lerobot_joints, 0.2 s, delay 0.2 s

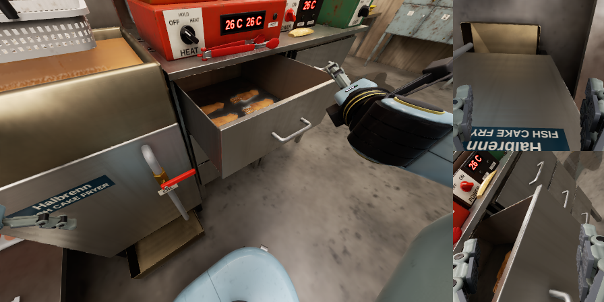R joints -40 26 141 -59 -72 -52, 288 -469 193, 60 -77 -21, -66 -33 -67, 96. L joints 10 0 109 0 -112 0, 402 243 19, -1 1 -100, 0 100 1, 104. Torso joints 307. Camera 145 -43 368, 55 -36 -75, -55 -83 0
{"right_j1.pos": -39.6, "right_j2.pos": 25.7, "right_j3.pos": 140.6, "right_j4.pos": -59.2, "right_j5.pos": -72.3, "right_j6.pos": -51.8, "right_grip.pos": 92, "left_j1.pos": 9.5, "left_j2.pos": 0.1, "left_j3.pos": 109.1, "left_j4.pos": -0.2, "left_j5.pos": -112.3, "left_j6.pos": -0.1, "left_grip.pos": 100, "t1.pos": 306.9}

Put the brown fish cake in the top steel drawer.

{"right_j1.pos": -19.7, "right_j2.pos": 40.9, "right_j3.pos": 138.5, "right_j4.pos": -41.9, "right_j5.pos": -93.4, "right_j6.pos": -74.9, "right_grip.pos": 92, "left_j1.pos": 9.6, "left_j2.pos": 0.1, "left_j3.pos": 109.1, "left_j4.pos": -0.3, "left_j5.pos": -112.3, "left_j6.pos": -0.1, "left_grip.pos": 100, "t1.pos": 306.9}
